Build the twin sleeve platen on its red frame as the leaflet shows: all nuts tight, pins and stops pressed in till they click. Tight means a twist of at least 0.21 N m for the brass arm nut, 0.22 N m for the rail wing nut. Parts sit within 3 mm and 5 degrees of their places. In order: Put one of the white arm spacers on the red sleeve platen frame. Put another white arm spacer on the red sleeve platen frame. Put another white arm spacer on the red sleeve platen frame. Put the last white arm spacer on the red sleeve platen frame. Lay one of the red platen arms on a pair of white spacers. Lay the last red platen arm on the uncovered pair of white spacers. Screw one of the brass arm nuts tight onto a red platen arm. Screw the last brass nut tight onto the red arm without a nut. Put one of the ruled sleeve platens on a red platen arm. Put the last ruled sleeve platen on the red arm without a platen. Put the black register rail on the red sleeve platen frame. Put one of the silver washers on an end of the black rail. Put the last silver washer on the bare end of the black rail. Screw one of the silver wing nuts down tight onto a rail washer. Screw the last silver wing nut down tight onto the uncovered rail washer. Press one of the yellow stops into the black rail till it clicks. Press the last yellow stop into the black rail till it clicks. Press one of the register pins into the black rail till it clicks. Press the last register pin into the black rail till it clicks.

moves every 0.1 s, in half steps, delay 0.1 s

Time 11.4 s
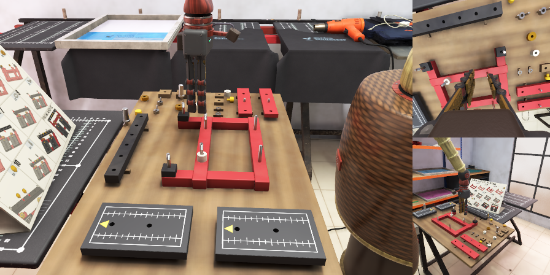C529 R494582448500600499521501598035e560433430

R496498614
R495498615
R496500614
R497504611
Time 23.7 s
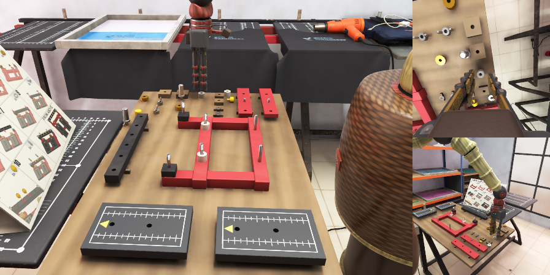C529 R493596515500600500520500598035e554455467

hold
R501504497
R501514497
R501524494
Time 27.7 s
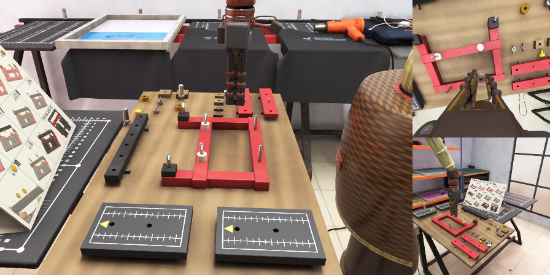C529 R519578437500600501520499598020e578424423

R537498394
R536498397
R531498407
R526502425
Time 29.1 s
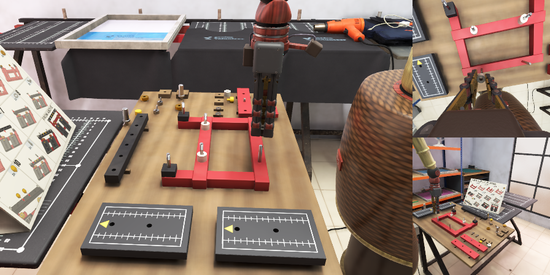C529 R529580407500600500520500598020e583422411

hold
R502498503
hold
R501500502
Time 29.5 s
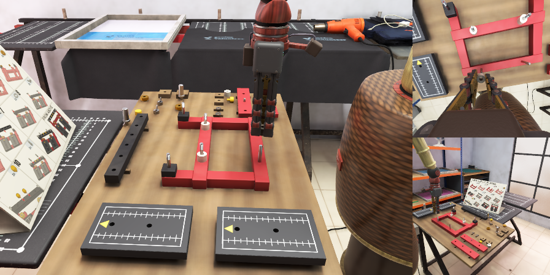C529 R529580408500600500520500598020e583422411

R501508502
R504520502
R504528502
R502528503
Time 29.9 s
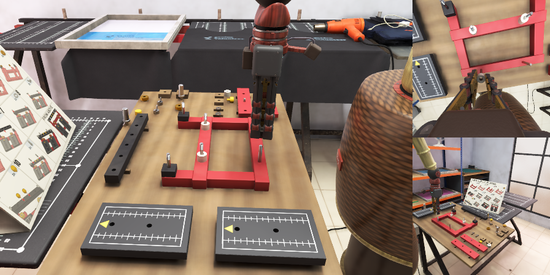C529 R529583408500600500520500598020e579424411

R501518502
R503510501
R504508500
R504508502
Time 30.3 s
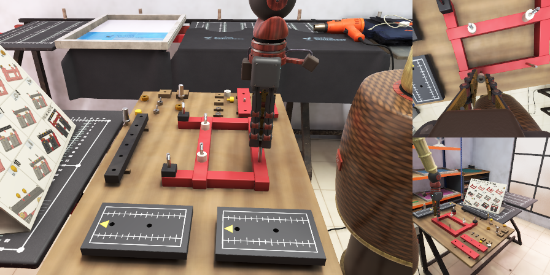C529 R528587408500600500520500598020e576426410

hold
hold
hold
hold
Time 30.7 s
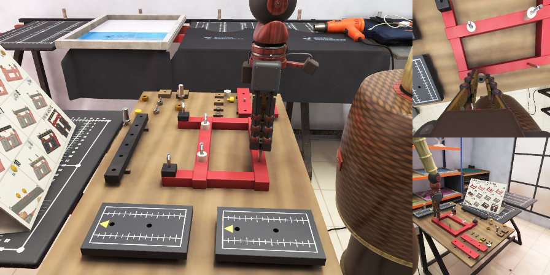C529 R528588408500600500520500598020e576426411

R503508501
R503520501
R503532501
R501534502
R503530501
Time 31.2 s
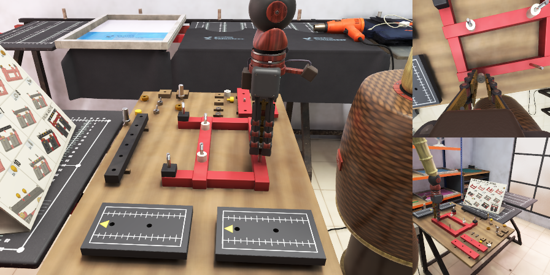C529 R529594408501600500520500598020e570430410

R503520501501500502511
R503508501
hold
hold
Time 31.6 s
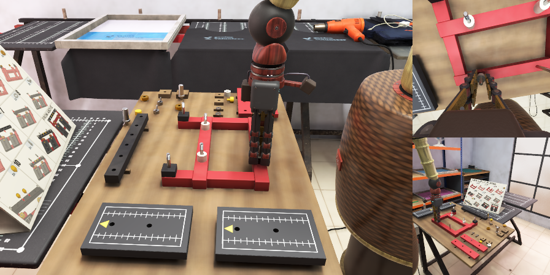C529 R528598408500600501520499598022e568432410

hold
hold
hold
hold
R503480501
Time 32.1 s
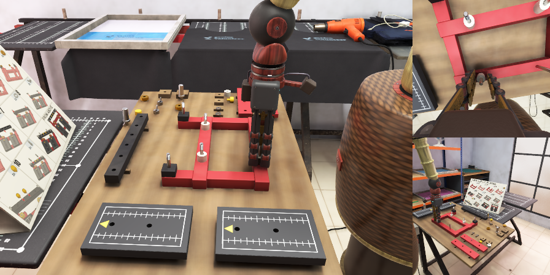C529 R528598408500600501520500598031e568432410

R502458503498500501504
R500430507498502501500
R500418519500506500500
R497438554500522500500
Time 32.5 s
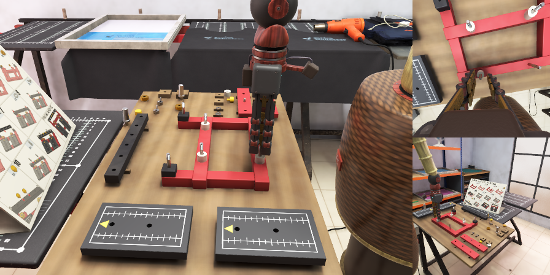C529 R528586409499600500522500598031e579425411

R492468592499540498500
R487490615501556497500
R485496618502566499500
R490498618502574499500
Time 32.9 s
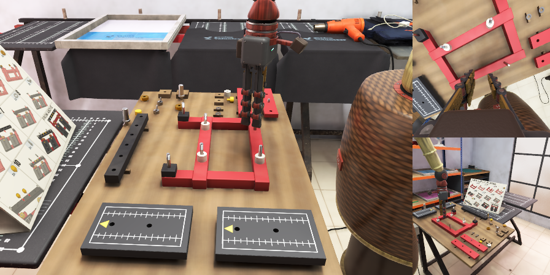C529 R526582430500600499555501583035e580424421

R491498617502580499500
R491498617502586499500
R488498616503590501500
R488498616504592500500
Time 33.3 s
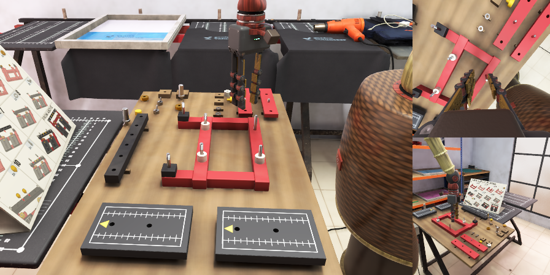C529 R523582454500600499593501537035e577426432

R488500616503594498500
R488498616502594499500
R490498618503594501500
R491498617503592501500
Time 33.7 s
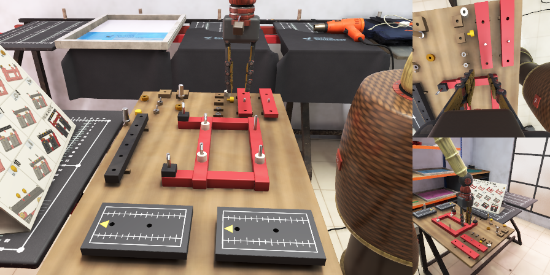C529 R520582478500600499596500471035e574430444

R490500615502588499500
R487500615502582499500
R489502613503576498500
R490512611504568500500
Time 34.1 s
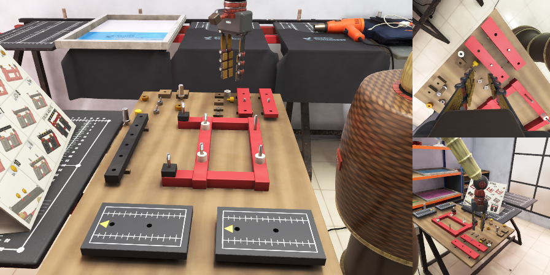C529 R517582502500600499563499422035e571436457

R492526602503560501500
R496546571503544501500
R496560538503530501500
R500554512
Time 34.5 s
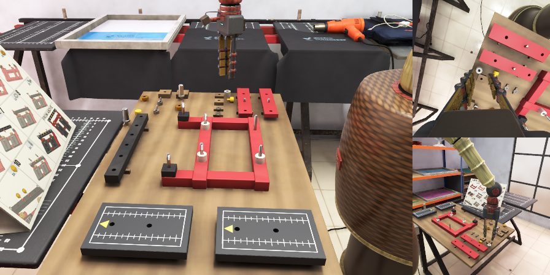C529 R515591518500600499534499406035e567446468

R501538502
R502518499503502501500
hold
hold
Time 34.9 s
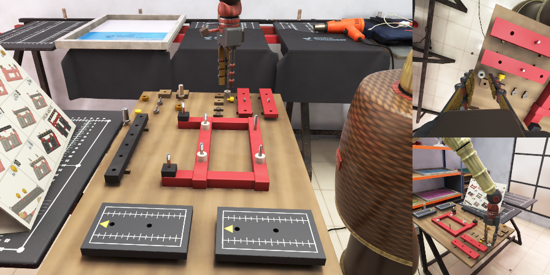C529 R515596519500600500531500405035e565449470

hold
hold
hold
R501498494
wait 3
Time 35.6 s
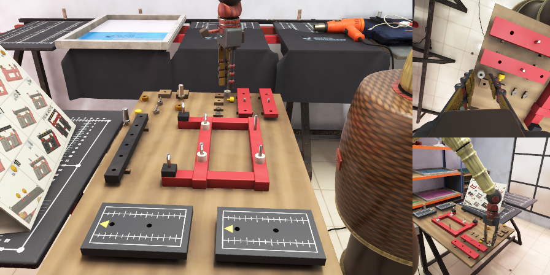C529 R515597518500600500531500405035e565449469

R502504499
R502514499
R503524498
R501526497500500500479
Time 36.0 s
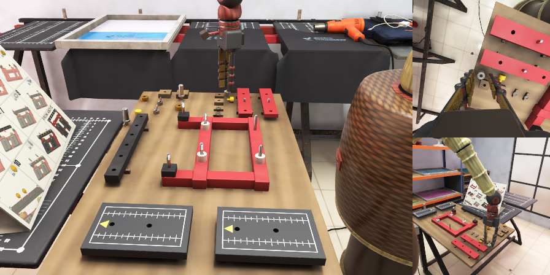C529 R515600519500600500531500405035e564451471

R501522497
R501514497
R503506498
hold
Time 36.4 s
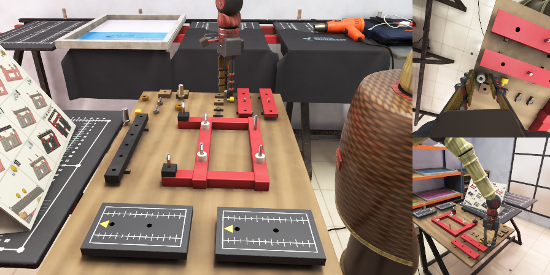C529 R515604518500600500531499405032e562454472

hold
hold
Re492498505
hold
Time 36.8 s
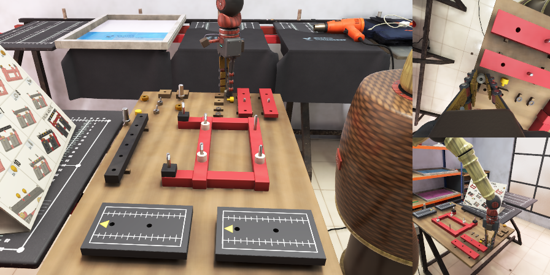C529 R515604518500600500531500405020e562454472

R501496497501500502493
R501496497501500502504
hold
hold
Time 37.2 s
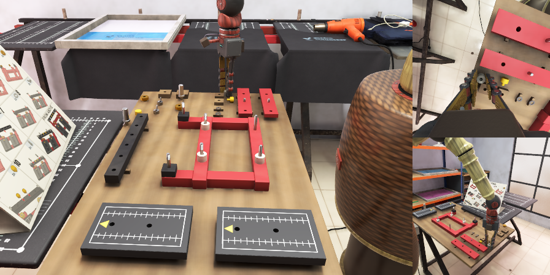C529 R515604518500600500531500405020e562453472

hold
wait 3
R503480498
R503458498
R502428499
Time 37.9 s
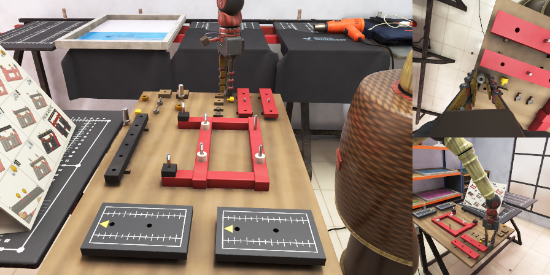C529 R515600519499600500531501405020e564451471

R503410493
R504404473
R510412449
R516438421
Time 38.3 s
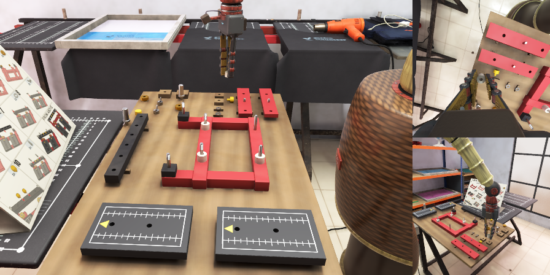C529 R516582513499600501531501405020e570438462

R521464402
R522486389
R522492389
R524496388
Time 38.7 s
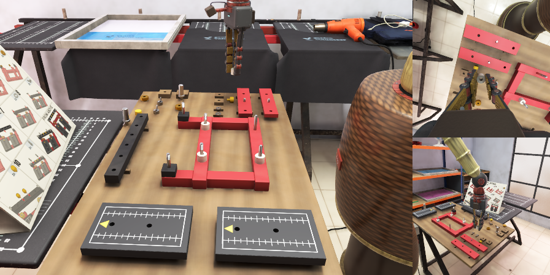C529 R521578492499600501531501405020e575430449

R524498388
R524498388
R524498388
R523498391
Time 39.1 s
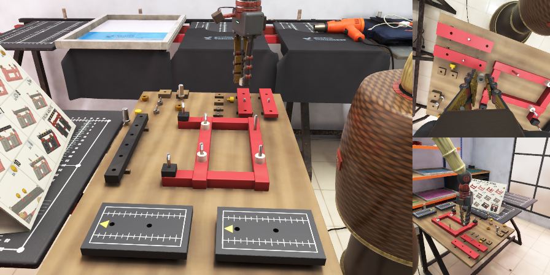C529 R525578469499600501531501405020e580425437

R522498393
R521500406
R519502422e501492471
R511506446
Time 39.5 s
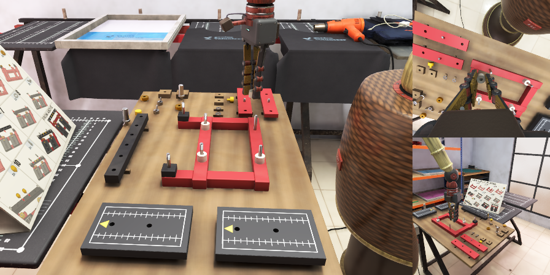C529 R530578449500600501531501405020e583422427

R507510467
R505508485497500499500
hold
hold
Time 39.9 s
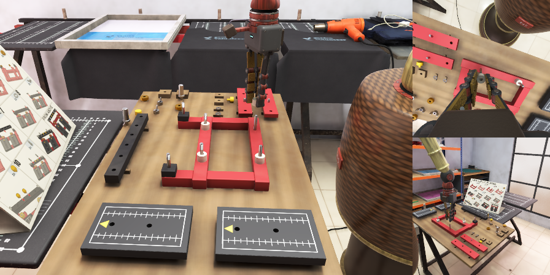C529 R530580445500600500531500405020e582422426

hold
hold
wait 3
R502498503
hold
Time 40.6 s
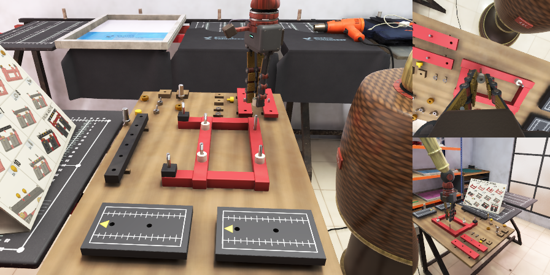C529 R530580445500600500531500405020e582422426

hold
hold
R503510501
R504522500
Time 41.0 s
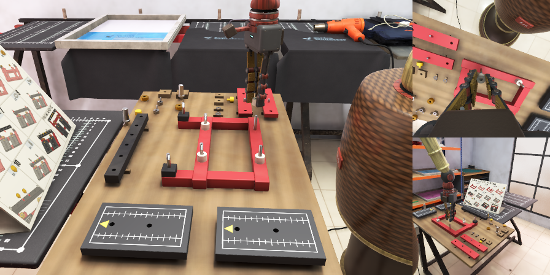C529 R530580445500600500531500405020e581422427

R504528500
R501524502
R503518501
R503512501
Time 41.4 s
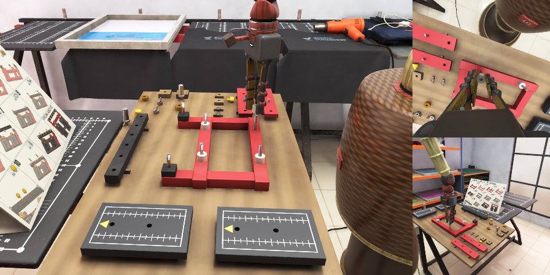C529 R531586445500600500531500405020e577426429

R503508501
R503508501
hold
hold
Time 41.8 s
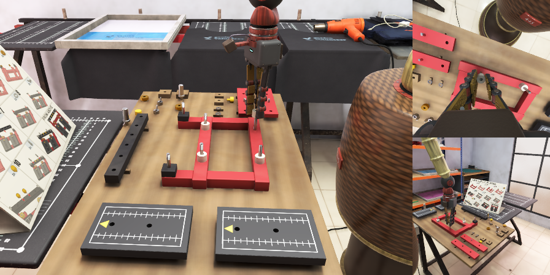C529 R531589445500600500531500405020e576427429

hold
R503508501
R503520501
R503532501
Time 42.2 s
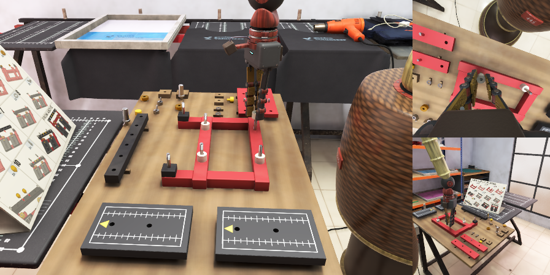C529 R531591445500600500531500405020e574428430

R503534501
R502530499
R503520501500500500511
R503510501
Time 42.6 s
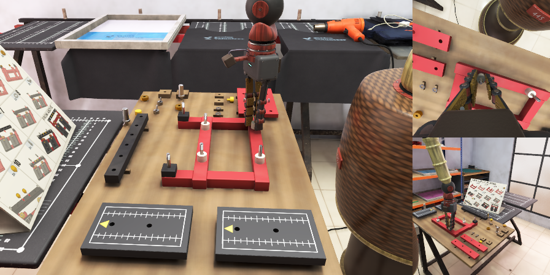C529 R531598445500600500531500405020e569432432

hold
hold
hold
hold
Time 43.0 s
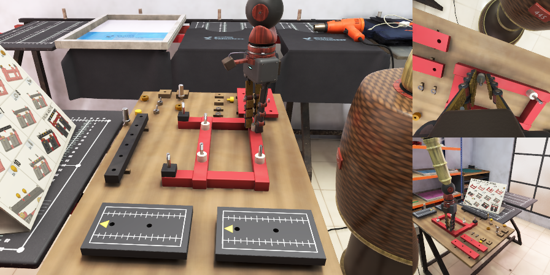C529 R531598445500600500531500405030e568433432

hold
hold
R503478501
R503456501500500500523
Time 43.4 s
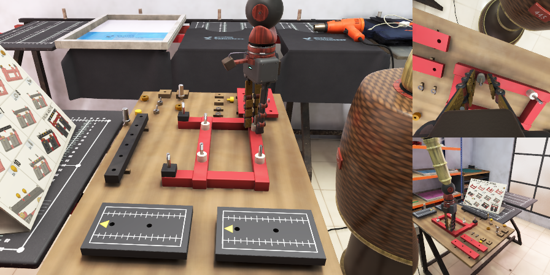C529 R531597445500600500531500405031e569432431

R503430505501498502500
R509418518500492500500
R518436555500472500500
R529468591499450498500
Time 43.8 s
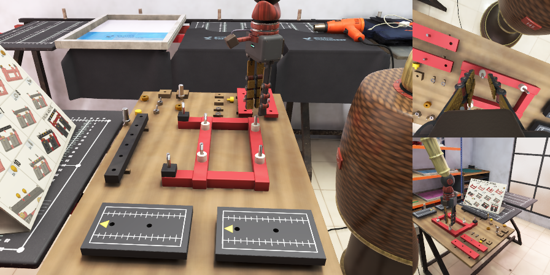C529 R532583450499600500540501408041e581423430

R534490609499432498500
R533496612500422500500
R536498605502418499500
R536500602502418499500
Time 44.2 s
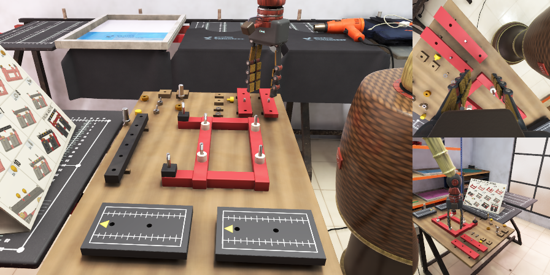C529 R539582472499600499581500441054e584424440

R538502604503420498500
R536510602504426500500
R528528582503446501500
R520544554502466499500
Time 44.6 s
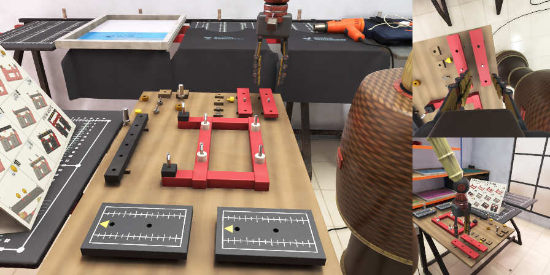C529 R545585492499600499599501487054e585428451

R511544524503482498500
R504534507
R502518499
hold
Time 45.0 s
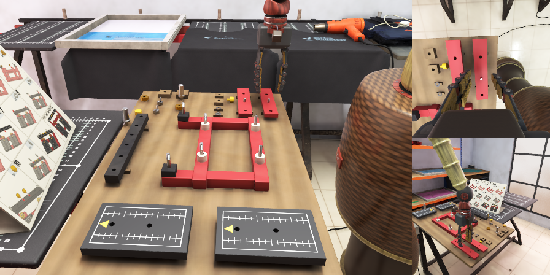C529 R546592496500600500600500495054e582433457

hold
hold
hold
hold
R501496494
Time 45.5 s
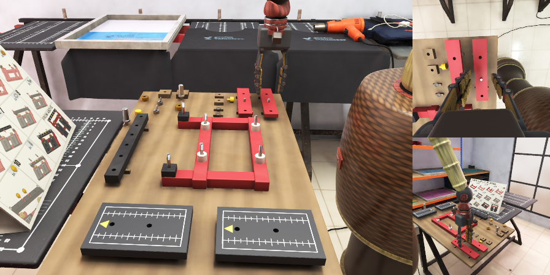C529 R547593496500600500600500495054e581433457

hold
hold
hold
R502510499
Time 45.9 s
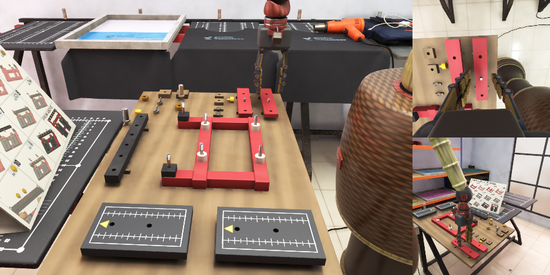C529 R546592495500600500600500495054e581433457

R501522502
R500534500
R500536500500500500477
R503532498
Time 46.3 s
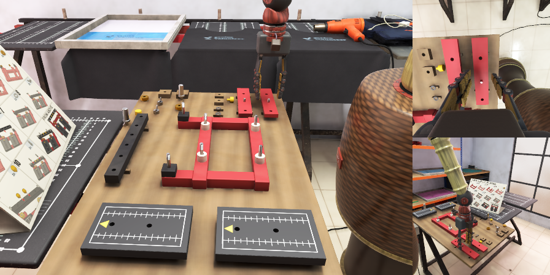C529 R546599496500600500600500495054e578438461

R503522498
R501510497
hold
hold
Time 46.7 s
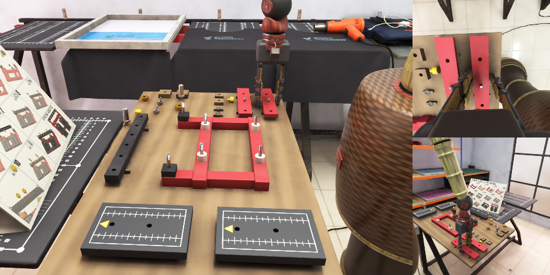C529 R546603496500600500600500495040e577440462

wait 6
R502494499
hold
hold
hold
R501478497
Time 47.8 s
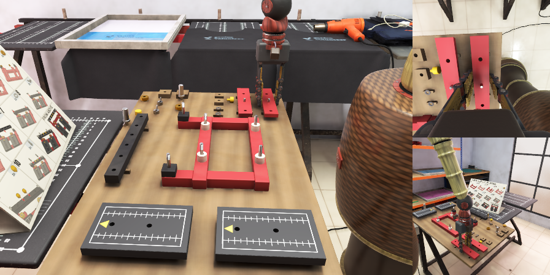C529 R546603496500600500600500495039e577440462

R501458497
R500432496501504502500
R496416486500510500500
R480418461500530500500
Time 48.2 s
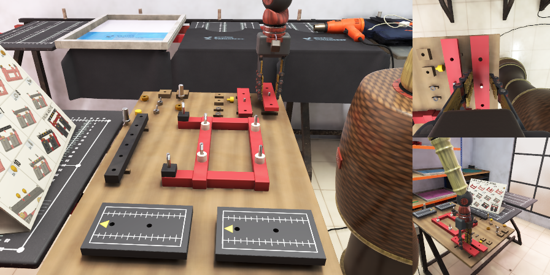C529 R546593495500600501600500493039e582432455

R464436433499552498500
R454460420499568498500
R454480420498574501500
R458492422498576501500
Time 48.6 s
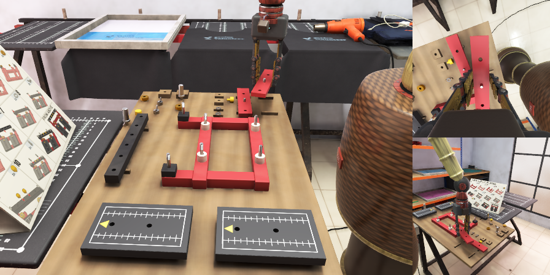C529 R539582482501600501589500455039e582426444

R461496423498578501500
R459496424498578501500
R459496424498576501500
R457496421498576501500
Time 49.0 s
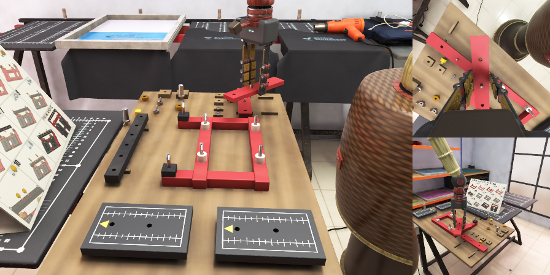C529 R530582466501600501552500414039e578426436

R456498419499572503500
R459502424499560503500
R465504434498546501500
R476508454497530502500
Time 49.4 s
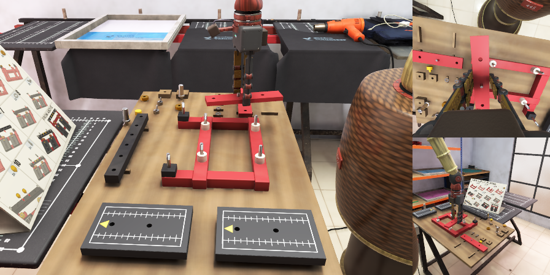C529 R521582450501600501506501400039e574426430

R486512474498518501500
R496508490498508501500
hold
hold
